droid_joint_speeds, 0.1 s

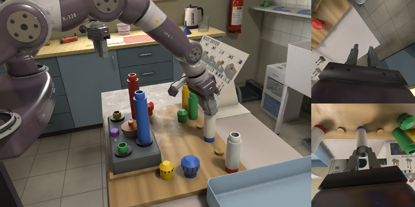R joints -13 54 12 66 0 26 1, 642 -50 147, 37 8 -93, -23 97 0, 29. L joints 39 7 23 110 0 40 1, 319 399 252, 0 0 -100, -64 77 0, 30. Torso joints 804. Base. Camera 333 -693 538, 17 87 -46, 97 -23 -7

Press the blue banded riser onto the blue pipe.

[0.00, 0.00, 0.00, 0.00, 0.00, 0.00, 0.00, 0.81, 0.00, 0.00, 0.00, 0.00, 0.00, 0.00, 0.00, 0.68, 0.000, 0.000, 0.000, 0.00]
